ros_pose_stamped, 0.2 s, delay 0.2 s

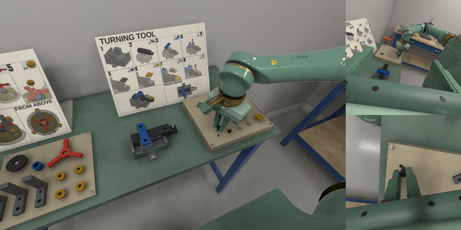R 366 -286 61, 0 0 -100, 92 39 0, 12. L 393 227 355, 5 -100 -7, -99 -5 12, 110. Base. Head -21 50. Camera 128 -28 489, 60 -23 -76, -36 -93 0
right_pose: {position: {x: 0.3661, y: -0.2861, z: 0.0607}, orientation: {x: -0.552, y: -0.834, z: 0.000, w: 0.000}}
right_gripper: {position: 0.0117}
left_pose: {position: {x: 0.3932, y: 0.2271, z: 0.3549}, orientation: {x: 0.558, y: -0.472, z: 0.465, w: 0.500}}
left_gripper: {position: 0.1100}
base: {forward: 0.0000, left: 0.0000, turn_left: 0.000}
head: {pan: -0.372, tilt: 0.870}

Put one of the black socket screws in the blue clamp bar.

right_pose: {position: {x: 0.3957, y: -0.2174, z: 0.0974}, orientation: {x: -0.453, y: -0.892, z: 0.002, w: 0.003}}
right_gripper: {position: 0.0000}
left_pose: {position: {x: 0.3937, y: 0.2276, z: 0.3546}, orientation: {x: 0.558, y: -0.472, z: 0.465, w: 0.500}}
base: {forward: -0.0001, left: 0.0000, turn_left: 0.001}
